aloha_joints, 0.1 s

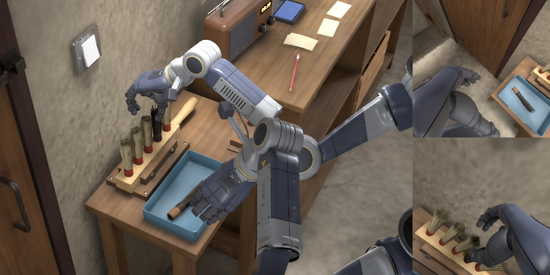R joints -22 66 42 64 -33 -72 -13, 710 -202 196, 12 -1 -99, 99 -12 12, 43, tips 15 18 124, 24 76 125, 6 76 125, -10 40 65, -21 39 59. L joints 34 97 -71 110 75 -96 136, 471 62 286, 15 -56 -81, -61 -70 37, 96, tips 15 12 123, 21 -106 124, 4 -106 125, -13 -107 122, -28 -104 102. Torso joints 545. Camera 291 884 1264, 17 -69 -71, -97 -24 0
[0.599, 1.693, -1.234, 1.912, 1.312, -1.680, 2.374, 1.00, 0.015, 0.012, 0.123, 0.021, -0.106, 0.124, 0.004, -0.106, 0.125, -0.013, -0.107, 0.122, -0.028, -0.104, 0.102, -0.383, 1.146, 0.741, 1.119, -0.570, -1.256, -0.218, 0.45, 0.015, 0.018, 0.124, 0.024, 0.076, 0.125, 0.006, 0.076, 0.125, -0.010, 0.040, 0.065, -0.021, 0.039, 0.059, 0.545]

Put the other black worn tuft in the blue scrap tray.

[0.599, 1.692, -1.235, 1.912, 1.310, -1.679, 2.373, 1.00, 0.015, 0.012, 0.123, 0.021, -0.106, 0.124, 0.004, -0.106, 0.125, -0.013, -0.107, 0.122, -0.028, -0.104, 0.102, -0.393, 1.072, 0.790, 1.296, -0.501, -1.225, -0.320, 0.45, 0.015, 0.018, 0.124, 0.024, 0.076, 0.125, 0.006, 0.076, 0.125, -0.010, 0.040, 0.066, -0.021, 0.039, 0.059, 0.545]
